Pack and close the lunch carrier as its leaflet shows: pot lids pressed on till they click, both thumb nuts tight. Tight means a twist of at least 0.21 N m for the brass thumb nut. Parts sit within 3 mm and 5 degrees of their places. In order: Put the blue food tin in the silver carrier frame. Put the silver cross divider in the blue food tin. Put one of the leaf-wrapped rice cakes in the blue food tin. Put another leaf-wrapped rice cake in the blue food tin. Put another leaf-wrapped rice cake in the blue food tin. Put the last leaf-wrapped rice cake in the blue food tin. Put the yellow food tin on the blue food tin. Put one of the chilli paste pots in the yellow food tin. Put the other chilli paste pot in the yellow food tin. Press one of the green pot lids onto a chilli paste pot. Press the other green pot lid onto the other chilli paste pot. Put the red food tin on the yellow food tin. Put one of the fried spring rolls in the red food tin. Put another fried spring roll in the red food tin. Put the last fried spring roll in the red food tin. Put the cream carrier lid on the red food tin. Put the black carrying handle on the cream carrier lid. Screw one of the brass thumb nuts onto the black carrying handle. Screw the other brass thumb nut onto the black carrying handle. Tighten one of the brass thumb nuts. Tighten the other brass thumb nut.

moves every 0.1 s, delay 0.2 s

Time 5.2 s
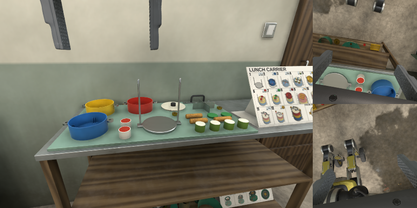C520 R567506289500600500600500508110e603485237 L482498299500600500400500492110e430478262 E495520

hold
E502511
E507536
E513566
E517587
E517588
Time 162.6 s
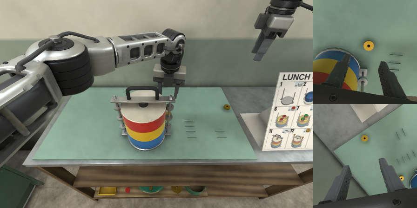C547 R585557362500600500466500406050e594518293 L511601351500600500598500482051e458534304 E500546

hold
L500500500
hold
L498499501
L488491502
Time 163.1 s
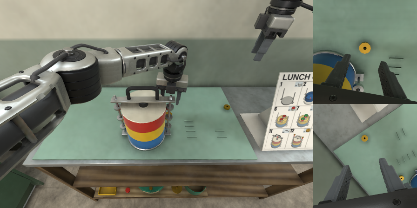C547 R585557362500600500466500406050e594518293 L512603351500600500598500482051e460537303 E500546

L476483504
L462480507
L454481509
L450485510
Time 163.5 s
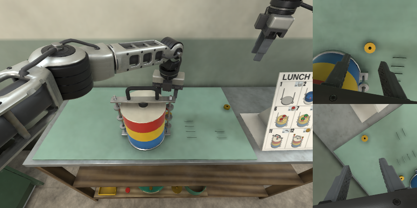C547 R585557362500600500466500406050e594518293 L503598353500600500598500482051e449533305 E500546

L449489509
L448490509
L447490510
L447491510
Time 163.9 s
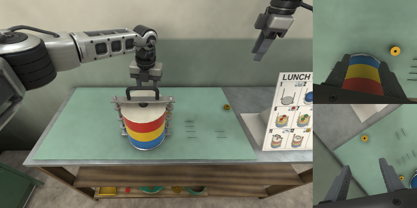C547 R585557362500600500466500406050e594518293 L481592357500600500598500482051e431529305 E500546

L448491510
L448491509
L448491509
L448491510
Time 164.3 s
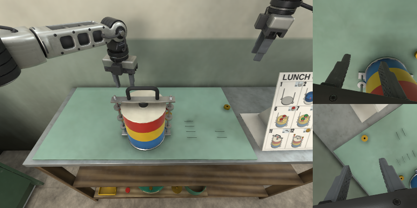C547 R585557362500600500466500406050e594518293 L461588361500600500598500482051e417527302 E500546

L449491510
L457492508
L469494506
L484497503
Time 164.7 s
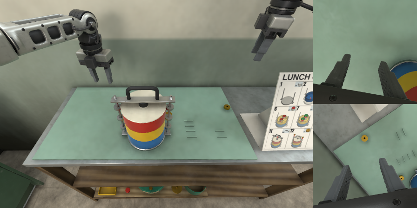C547 R585557362500600500466500406050e594518293 L436584365500600500598500482051e410526298 E500546

hold
hold
hold
R488509498500498500500
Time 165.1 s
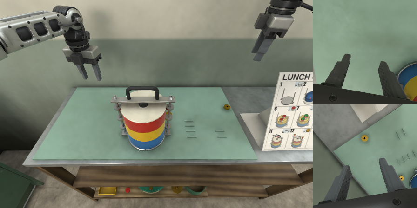C547 R585557362500600500466500406050e594518293 L432583366500600500598500482051e409526298 E500546

R475519496500496500500
R465527494500495500500
R459530493500495500500
R457532492500494500500
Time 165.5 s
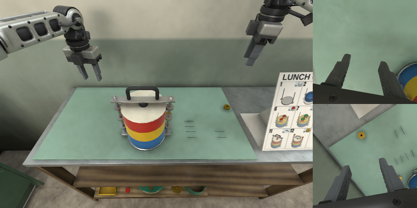C547 R576564361500600500470500404050e595522292 L432583366500600500598500482051e409526298 E500546

R456532492500493500500
R457532493500493500500
R457532493500494500500
R457532492500494501500
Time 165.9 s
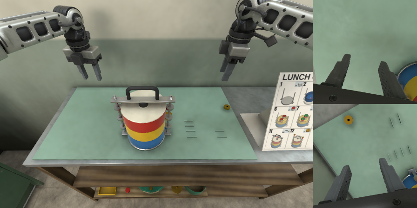C547 R557578358501600500480500402050e592529295 L432583366500600500598500482051e409526298 E500546

R456532492500494501500
R456532493500494500500
R457532493500493500500
R457532493500493500500
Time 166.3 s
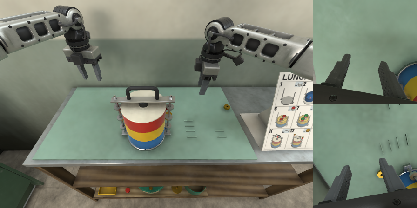C547 R536594354500600500490500400050e584535299 L432583366500600500598500482051e409526298 E500546

R458531493500494500500
R465526494500495500500
R474519496500496501500
R486510498
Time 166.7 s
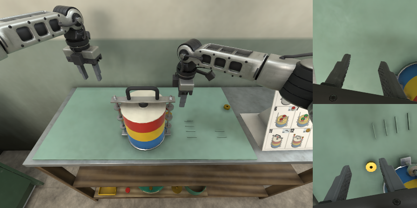C547 R520606351501600500499500400050e572542302 L432583366500600500598500482051e409526298 E500546

hold
hold
hold
R494490499
R489484499
